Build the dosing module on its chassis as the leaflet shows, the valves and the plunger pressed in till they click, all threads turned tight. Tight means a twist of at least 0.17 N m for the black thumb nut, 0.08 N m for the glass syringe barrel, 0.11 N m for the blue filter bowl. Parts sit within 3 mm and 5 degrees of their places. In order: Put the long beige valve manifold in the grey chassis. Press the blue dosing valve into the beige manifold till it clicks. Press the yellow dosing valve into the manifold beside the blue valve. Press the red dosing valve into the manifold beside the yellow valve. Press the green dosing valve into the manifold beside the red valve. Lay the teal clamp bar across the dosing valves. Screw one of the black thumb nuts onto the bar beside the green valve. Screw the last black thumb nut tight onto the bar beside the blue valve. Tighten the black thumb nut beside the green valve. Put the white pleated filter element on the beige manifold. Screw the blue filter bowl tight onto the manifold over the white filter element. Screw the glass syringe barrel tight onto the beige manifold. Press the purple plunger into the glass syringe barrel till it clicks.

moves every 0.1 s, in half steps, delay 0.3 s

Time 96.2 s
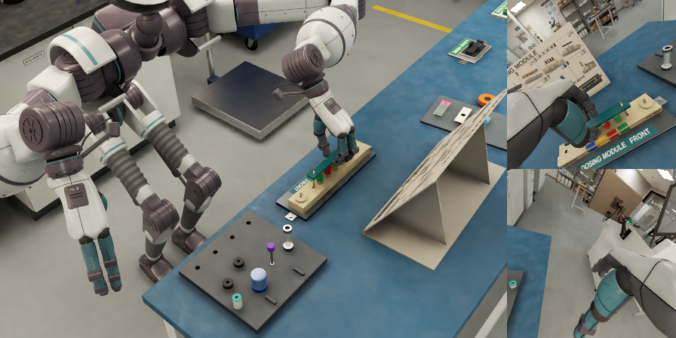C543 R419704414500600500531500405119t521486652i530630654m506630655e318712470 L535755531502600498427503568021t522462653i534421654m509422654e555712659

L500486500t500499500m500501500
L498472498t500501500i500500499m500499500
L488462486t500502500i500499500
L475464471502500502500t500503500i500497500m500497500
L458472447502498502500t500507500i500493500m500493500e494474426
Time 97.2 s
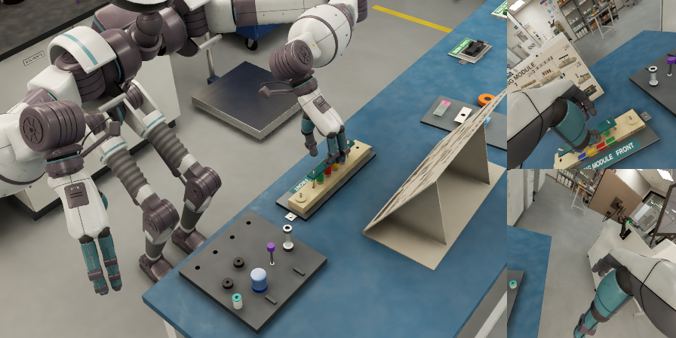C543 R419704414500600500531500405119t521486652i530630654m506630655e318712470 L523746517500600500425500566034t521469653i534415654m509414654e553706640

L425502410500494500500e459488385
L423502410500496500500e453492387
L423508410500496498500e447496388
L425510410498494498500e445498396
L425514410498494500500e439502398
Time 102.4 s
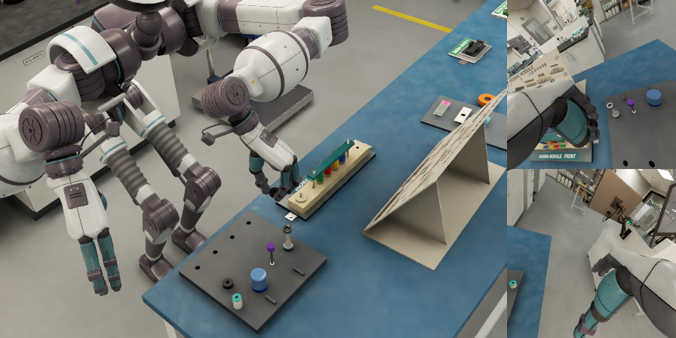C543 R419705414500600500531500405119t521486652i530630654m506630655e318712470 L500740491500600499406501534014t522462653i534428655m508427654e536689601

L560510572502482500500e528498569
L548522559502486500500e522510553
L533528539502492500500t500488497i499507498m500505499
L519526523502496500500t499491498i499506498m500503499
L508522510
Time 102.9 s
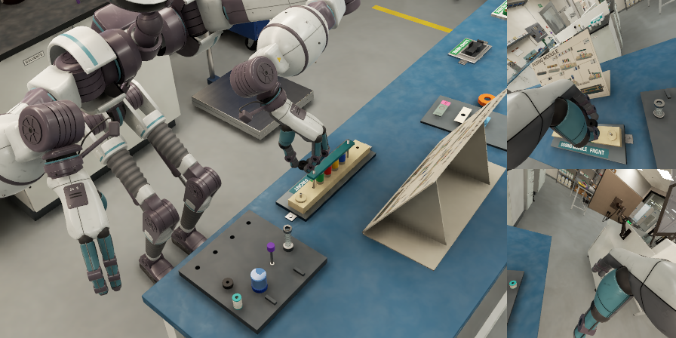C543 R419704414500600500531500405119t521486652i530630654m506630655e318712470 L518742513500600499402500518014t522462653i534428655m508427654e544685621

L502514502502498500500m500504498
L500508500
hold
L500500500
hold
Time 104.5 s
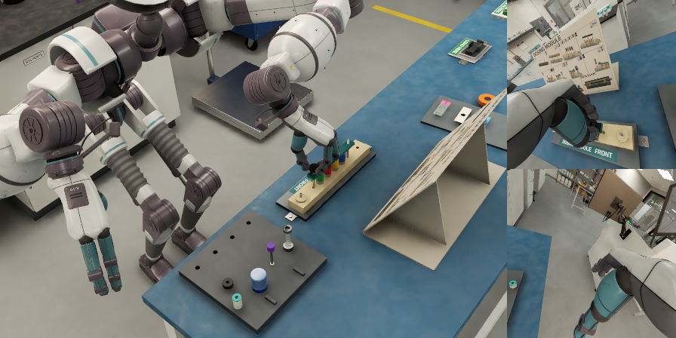C543 R419704414500600500531500405119t521486652i530630654m506630655e318712469 L521750515500600500401500515015t521462653i534429655m508426654e546689623

L500506500
L500512500500506500500
L500510500498538500500e513502540
L500504500498574500500t501489497e522506575
L500502502498594500500t501487497m500505499
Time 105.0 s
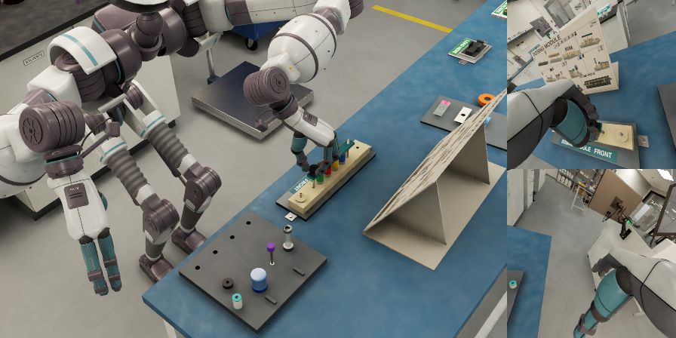C543 R419704414500600500531500405119t521486652i530630654m506630655e318712469 L521751515500600500401500517014t521462653i534429655m508426654e546690623

L500504502498600500500t501486496i499506498m500506498e525528597
Re500494500 L500502500498598502500t501486496
L500502500498596502500
L500502500498590502500e510524562
L500502500496584502500e509520542
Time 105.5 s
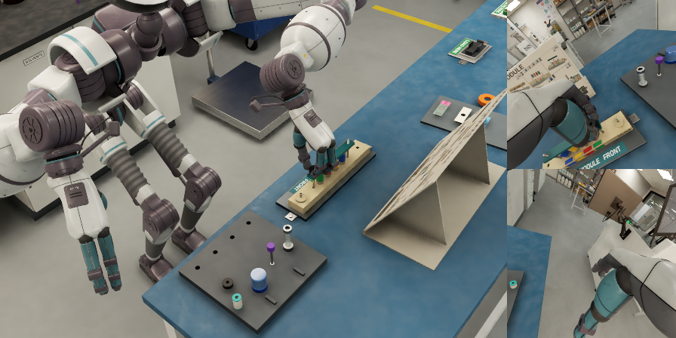C543 R419704414500600500531500405119t521486652i530630654m506630655e318712469 L521751516501600501447499585013t521462653i534429654m508426654e551693643

L500498498496566504500
L500492498498536504500
L500490498
hold
hold
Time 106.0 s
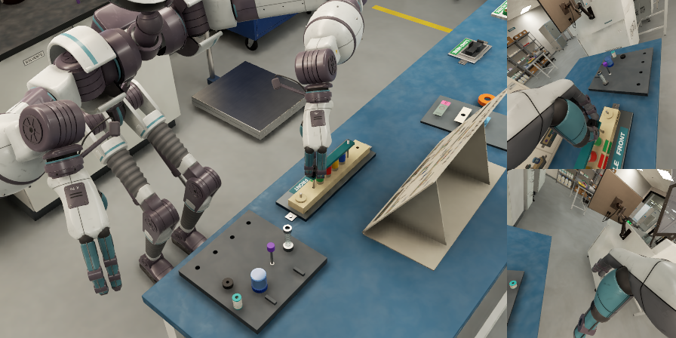C543 R419704414500600500531500405119t521486652i530630654m506630655e318711470 L521751516500600500498500600014t522462653i534429655m508427654e553699652

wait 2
L500496498t499489497i499505499m500505498
L502500496t500496499i499502499m500502499
L516500486t500501500i500499500m500499500e500496494
L531500473e498496484
L529500457i500498500m500498500
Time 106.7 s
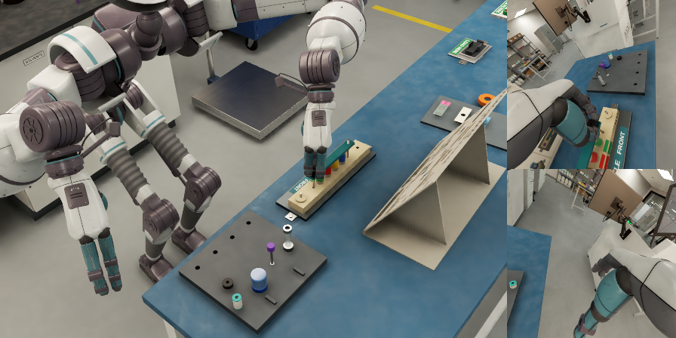C543 R419704414500600500531500405119t521486652i530630654m506630655e318711470 L521751516500600500498500600014t522462653i534429655m508427654e553699652

L512502446t499495499m500498500
L485502452t501494498i500497500m500497500
L465500463t504498499i500492500m500492500
L454498487t506504499i500487500m500489500
L458500511t506509500e498490498
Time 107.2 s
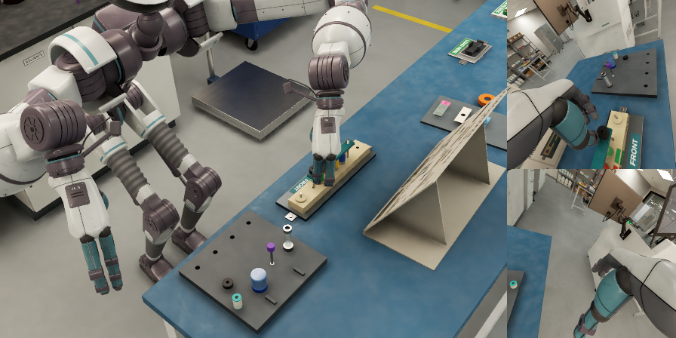C543 R419704414500600500531500405119t521486652i530630654m506630655e318712470 L525751507500600500498500600022t517468653i534427654m508425654e552699644

L475500531t504510501e501490522
L495500540t501509501
L515502536t499507501m501500500
L529502525t498505501
L538500505t497503500
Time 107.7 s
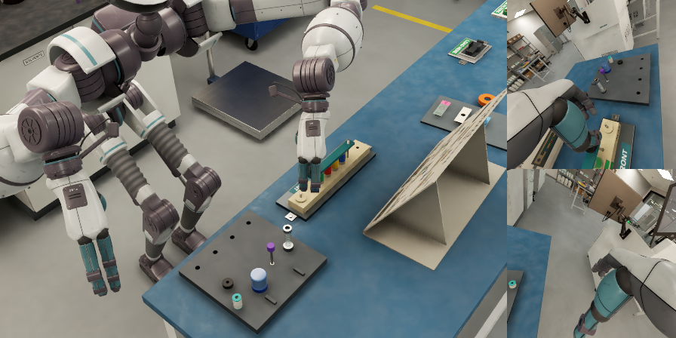C543 R418704414500600500531500405119t521486652i530630654m506630655e318712470 L517751510500600500498500600039t525473653i534414655m508414654e552697644

L536500487t497500500
L525500471t497498500
L507500462t497494500e495492464
L485500462t498491500
L469500471t502488499
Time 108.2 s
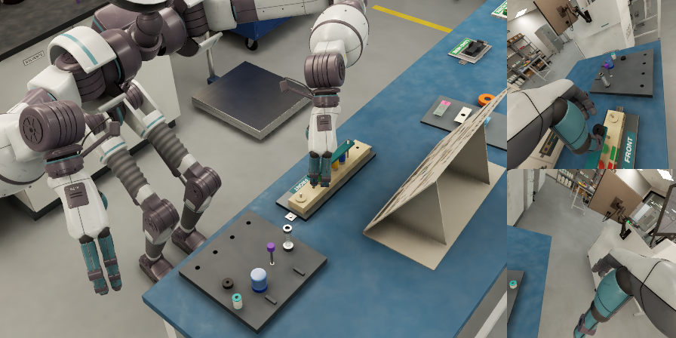C543 R419704414500600500531500405119t521486652i530630654m506630655e318712470 L525751510500600500498500600048t522482654i534414655m509414654e553699647

L456500489t507486500
L456500509t510490500
L463500529t516494501
L481500541500498500500t517504502
L509502540t510509502
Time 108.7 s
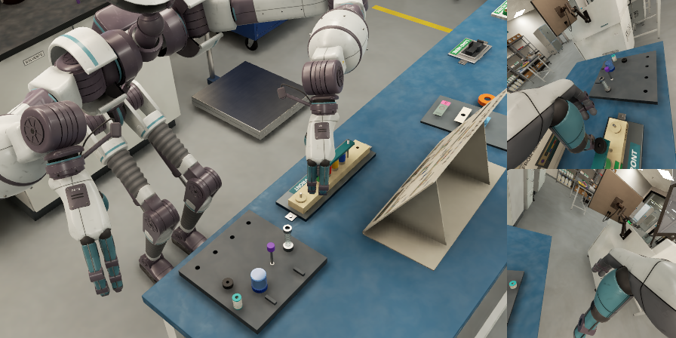C543 R419705414500600500531500405119t521486652i530630654m506630655e318712470 L519751505500600500499500600028t515462651i534414655m509414654e552698641

L529502529t504510502e503498532
L540504507t500508501
L538502487t495508501
L527504471t493504500
L513502458t492497500
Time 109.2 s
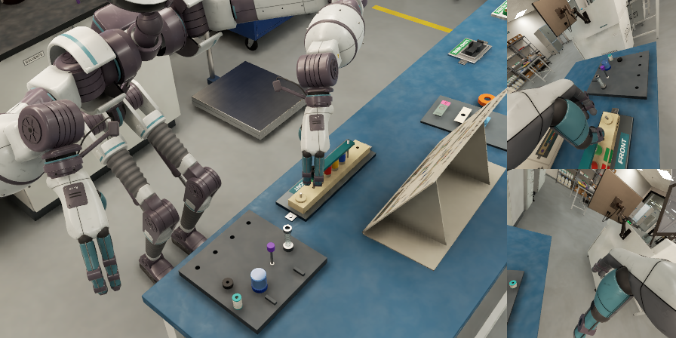C543 R419704414500600500531500405119t521486652i530630654m506630655e318711470 L521751512500600500498500600038t534472654i534414655m509414654e553698648

L491502460t491489499
L473502467t491480498
L459502483t497474498e497492482
L454502503t507474498e498486498
L461500523t516478499e501492520
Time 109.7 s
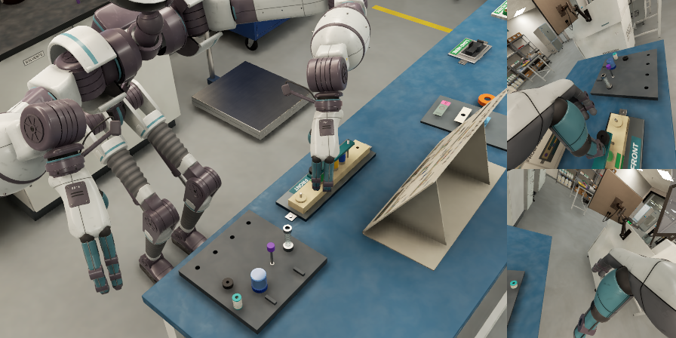C543 R419704414500600500531500405119t521486652i530630654m506630655e318711470 L523751505500600501498499600052t509487652i534414655m509414654e552699642

L475502537t521489501
L499500538t519503503
L525502531t511510504
L540504511t504515504
L542506491t497518504
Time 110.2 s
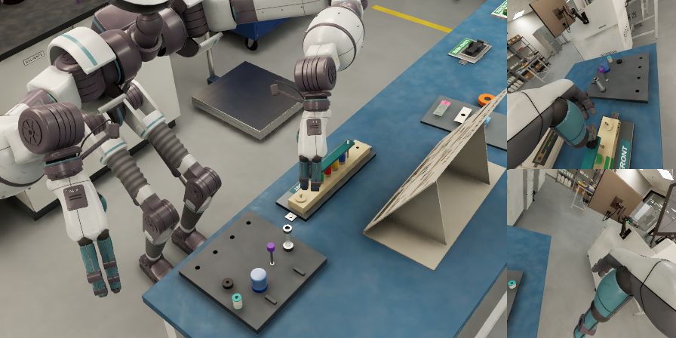C543 R418704414500600500531500405119t521486652i530630654m506630655e318712470 L518751510501600500499500600019t525453649i534414655m509414654e552698646

L533508475t490522504e499500482
L519508467t484522504
L503510468t477519503
L489512476t474513502
L476512493t473507501
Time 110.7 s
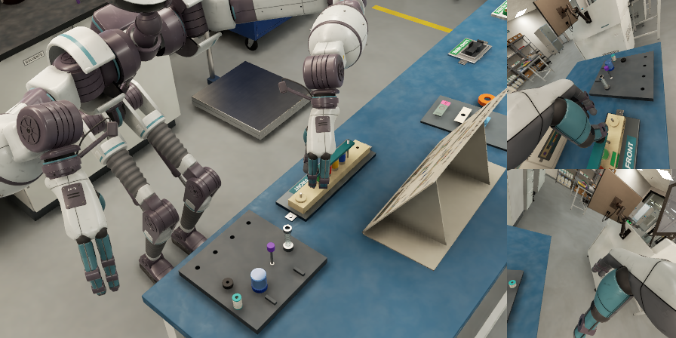C543 R418704414500600500531500405119t521486652i530630654m506630655e318712470 L523750507499600500498500600036t543470652i534414655m509414654e552698644

L474512513t475502499
L479506533t478500498e505496530
L487502546t483500498e505496542
L495498536t488502499e503496532
Lt493501500
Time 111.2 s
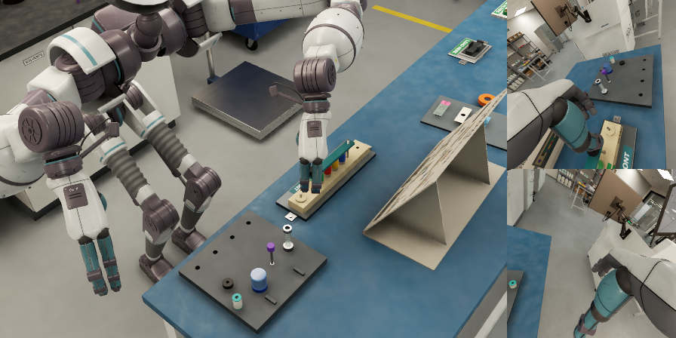C543 R418705414500600500531500405119t521486652i530630654m506630655e318712470 L516750508500600500497500600042t518476653i534414655m509414654e552697642

Lt502498501
Lt511495501
Lt512494500
Lt511494500
Lt505496500
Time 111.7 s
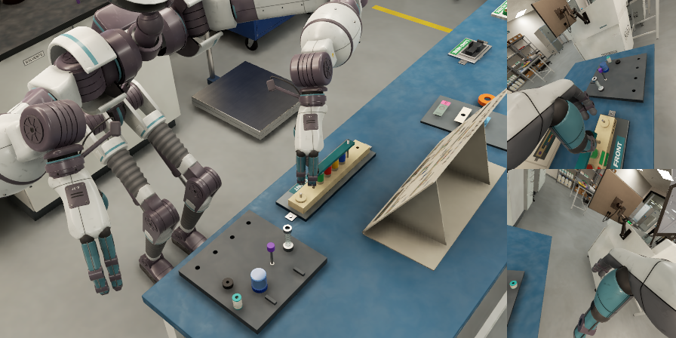C543 R419704414500600500531500405119t521486652i530630654m506630655e318712470 L516750511500600500498500600043t512477653i534414655m509414654e552696646

Lt501498500
L498500500
hold
hold
hold
L500486500
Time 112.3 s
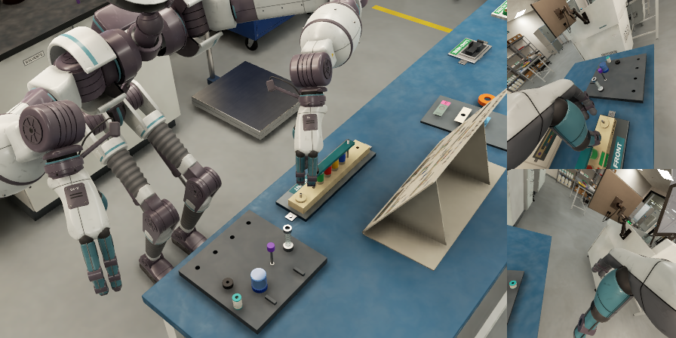C543 R419704414500600500531500405119t521486652i530630654m506630655e318712470 L515750511500600500498500600036t521470653i534414655m509414654e552696646

L498474496
L488466484500504500500
L475468467500506500500
L462474445500510500500e488484440
L450482428500514500500e482486419
L442490418500516500500e479492409
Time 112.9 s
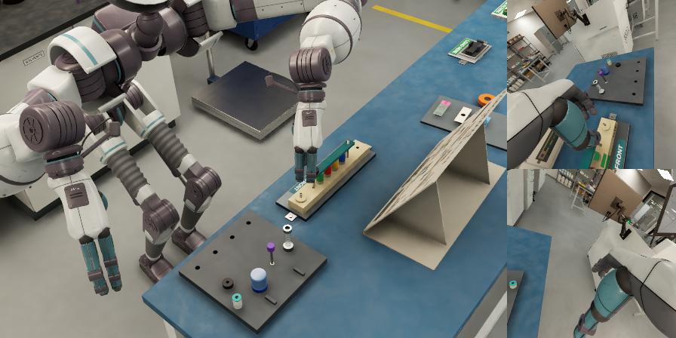C543 R419704414500600500531500405119t521486652i530630654m506630655e318712470 L514745509500600500500500600036t521470653i534414655m509414654e551694642

L439494412500516500500e473496401
L437500412498516500500e469500401
L437504412498516500500e467510403
L439504412498516500500e463512405
L439506412498516500500e457512403
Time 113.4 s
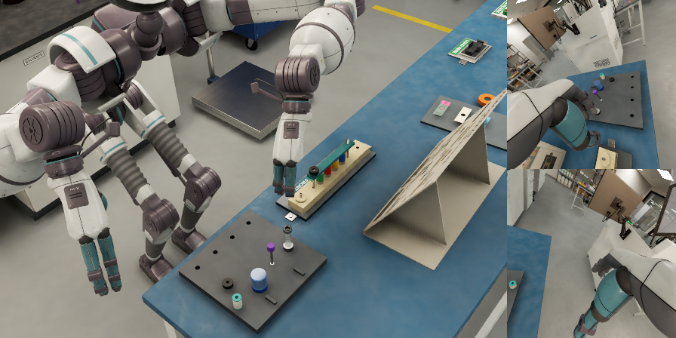C543 R419704414500600500531500405119t521486652i530630654m506630655e318712470 L500741490500600501512499599036t521470653i534414655m509414654e545692619

L437512412498516500500e455516409
L437516412498516500500e451518410
L439524414498516500500e447524410
L441530416498516500500e445532414
L446538420498516500500e444534422
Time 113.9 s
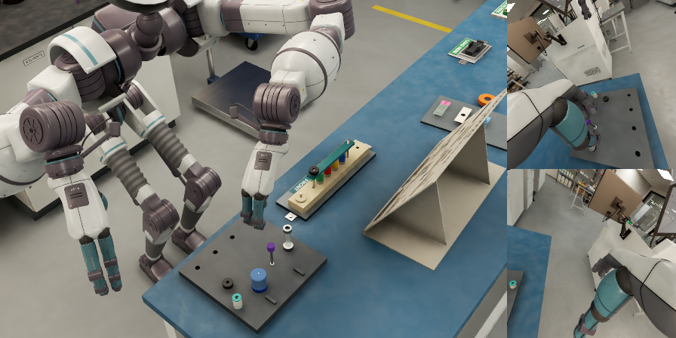C543 R419704414500600500531500405119t521486652i530630654m506630655e318712470 L483743465500600500528500596036t521470653i534414655m509414654e534696595

L452548431498514500500e446536428
L464556447498510500500
L475556463498506500500
L487548482
L496538494
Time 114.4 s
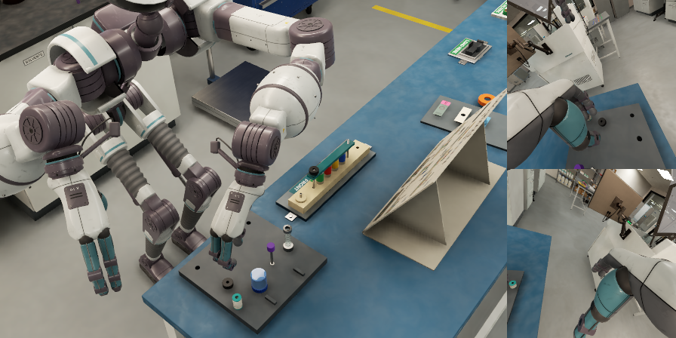C543 R419704414500600500531500405119t521486652i530630654m506630655e318712470 L469754446500600501540499592036t521470653i534414655m509414654e520704575

L498524500
L500514500
hold
hold
hold
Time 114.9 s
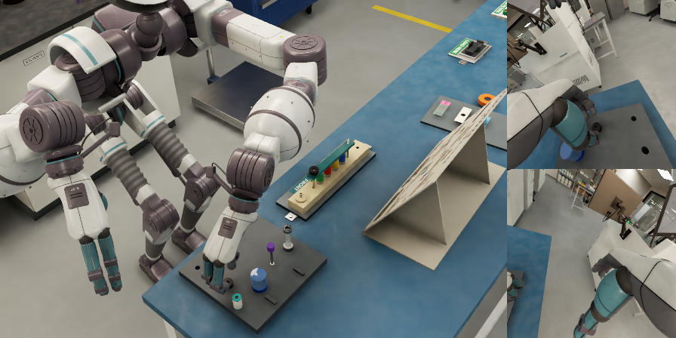C543 R419704414500600500531500405119t521486652i530630654m506630655e318712470 L467762444500600500541500591036t521470653i534414655m509414654e518710573

L500500500
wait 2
L502512500
L504522502e504506504
L506524502e504504504
L504518500t500499500i500502500m500501500
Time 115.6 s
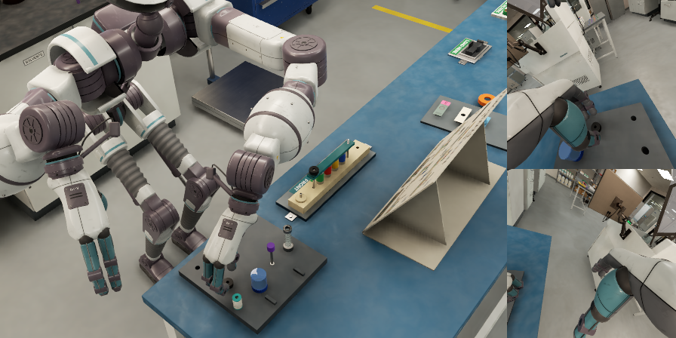C543 R419704414500600500531500405119t521486652i530630654m506630655e318712470 L468763443500600500541500591036t521470653i534414655m509414654e518711573

L500514500t500496500i500505500m500504500
L498510500m500504500
L500504500t500496500i500505500m500504500
Lt500496500i500505500m500504500
Lt500496500i500505500m500504500
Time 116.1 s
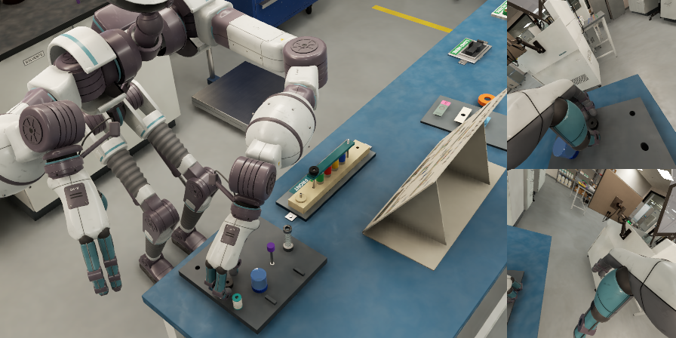C543 R419704414500600500531500405119t521486652i530630654m506630655e318712470 L468768444500600500541500591029t521467653i534418655m509417654e518712573

Lt500496500i500505500m500504500
Lt500496500i500505500m500504500
Lt500496500i500505500m500504500
Lt500501500i499500500m500505500
Lt500499499i499502499m499500500
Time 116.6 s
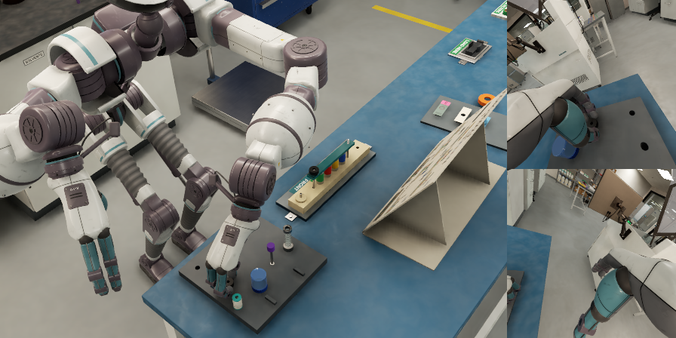C543 R419704414500600500531500405119t521486652i530630654m506630655e318712470 L468768444500600500541500591018t521462653i534425655m509423654e518712573

Lt500493498i499504498m499501499
Lt501488497i499506498m500502498
hold
Lm500504499
L500492500t501490498i499506499
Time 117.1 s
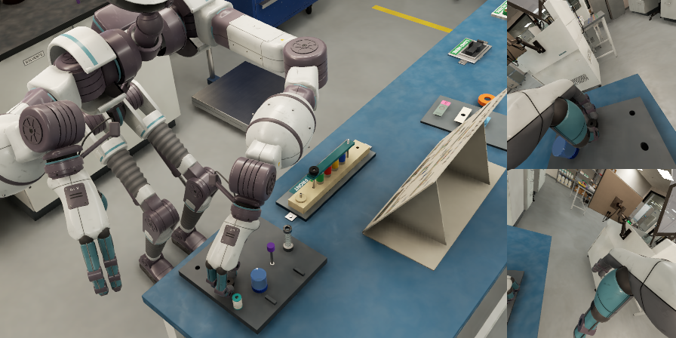C543 R419704414500600500531500405119t521486652i530630654m506630655e318712470 L468768444500600500541500591016t521461653i534426654m509425654e518712573

L502478502
L506458510500496500500m500504498
L515440520500488500500
L527434535500480500500i499506498e531442541
L538434551500470500500
